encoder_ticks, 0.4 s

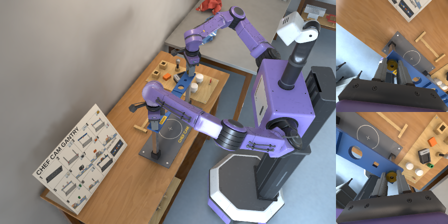R joints 120 53 77 109 72 117 -6, 456 -201 251, -1 0 -100, 37 -93 -1, 27. L joints 122 21 58 66 92 105 10, 600 151 250, 0 0 -100, 13 -99 0, 29. Torso joints 688. Camera 488 899 1269, 5 -63 -78, -100 -9 1
3415,2647,2929,3286,2866,3382,1980,27,3441,2285,2709,2799,3092,3248,2159,29,688

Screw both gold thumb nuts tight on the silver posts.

3376,2651,2974,3287,2827,3414,2722,0,3438,2287,2717,2802,3083,3249,1404,0,688
